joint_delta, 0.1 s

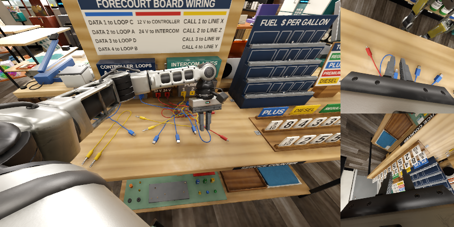R joints 105 85 -92 129 70 -71 48, 445 -330 241, 64 0 -77, 0 100 0, 27. L joints 73 29 -75 77 100 -93 90, 458 96 90, -32 -29 -90, -68 74 0, 14. Torso joints 439. Base. Head 32 43. Camera 111 44 467, 62 38 -68, 52 -85 0

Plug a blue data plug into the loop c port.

L475493500461500512463500 E499500
